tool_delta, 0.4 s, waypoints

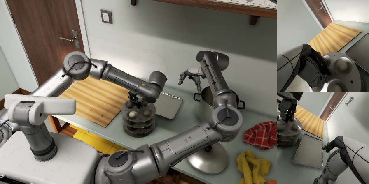R 275 720 898, 0 100 0, -68 0 73, 104, tips 9 -10 133, 25 113 135, 7 113 135, -11 44 71. L -3 777 830, 0 100 0, 82 0 -58, 23, tips 15 -31 134, 26 -70 135, 6 -70 135, -11 -43 68. Base. Camera 1768, 0 64 77, 100 1 0

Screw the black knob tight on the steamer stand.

R500500500t500501500i500500500m500500500r500500500 L500499501499500593485t502473490i497514495m500514494r500499495
